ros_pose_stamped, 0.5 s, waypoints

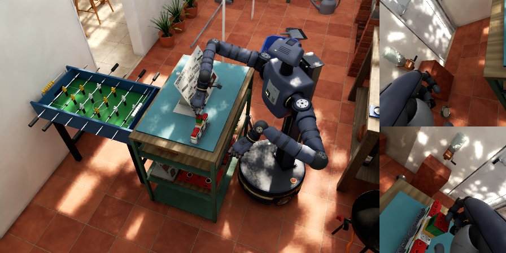R 558 -58 1055, 0 0 -100, 71 70 0, 26, tips 16 19 106, 16 76 108, 6 43 74, -10 40 63, -21 39 58. L 476 300 1043, 0 0 -100, -100 0 0, 35, tips 15 -12 111, 15 -81 112, 6 -43 74, -10 -40 66, -21 -39 59. Base. Camera 954 1174 2437, -16 -63 -76, -94 33 -7
right_pose: {position: {x: 0.5584, y: -0.0584, z: 1.0545}, orientation: {x: -0.388, y: -0.922, z: 0.000, w: 0.002}}
right_gripper: {position: 0.0258}
right_thumb: {thumb_x: 0.0163, thumb_y: 0.0186, thumb_z: 0.1064}
right_index: {index_x: 0.0164, index_y: 0.0756, index_z: 0.1076}
right_middle: {middle_x: 0.0064, middle_y: 0.0432, middle_z: 0.0737}
right_ring: {ring_x: -0.0098, ring_y: 0.0400, ring_z: 0.0634}
right_little: {little_x: -0.0214, little_y: 0.0393, little_z: 0.0578}
left_pose: {position: {x: 0.4762, y: 0.2996, z: 1.0430}, orientation: {x: 0.708, y: -0.706, z: -0.001, w: 0.002}}
left_gripper: {position: 0.0354}
left_thumb: {thumb_x: 0.0152, thumb_y: -0.0119, thumb_z: 0.1110}
left_index: {index_x: 0.0153, index_y: -0.0812, index_z: 0.1119}
left_middle: {middle_x: 0.0064, middle_y: -0.0434, middle_z: 0.0737}
left_ring: {ring_x: -0.0096, ring_y: -0.0400, ring_z: 0.0661}
left_little: {little_x: -0.0215, little_y: -0.0390, little_z: 0.0595}
base: {forward: 0.0000, left: 0.0000, turn_left: 0.000}

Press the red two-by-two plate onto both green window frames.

right_pose: {position: {x: 0.5583, y: -0.0592, z: 1.0317}, orientation: {x: -0.387, y: -0.922, z: 0.001, w: 0.000}}
right_gripper: {position: 0.0262}
right_thumb: {thumb_x: 0.0164, thumb_y: 0.0183, thumb_z: 0.1063}
right_index: {index_x: 0.0163, index_y: 0.0761, index_z: 0.1074}
right_middle: {middle_x: 0.0064, middle_y: 0.0436, middle_z: 0.0734}
right_ring: {ring_x: -0.0098, ring_y: 0.0399, ring_z: 0.0657}
right_little: {little_x: -0.0214, little_y: 0.0393, little_z: 0.0591}
left_pose: {position: {x: 0.4766, y: 0.3000, z: 1.0427}, orientation: {x: 0.708, y: -0.706, z: -0.001, w: 0.002}}
left_gripper: {position: 0.0356}
left_thumb: {thumb_x: 0.0152, thumb_y: -0.0117, thumb_z: 0.1110}
left_index: {index_x: 0.0152, index_y: -0.0812, index_z: 0.1118}
left_middle: {middle_x: 0.0064, middle_y: -0.0430, middle_z: 0.0730}
left_ring: {ring_x: -0.0097, ring_y: -0.0401, ring_z: 0.0656}
left_little: {little_x: -0.0213, little_y: -0.0389, little_z: 0.0595}
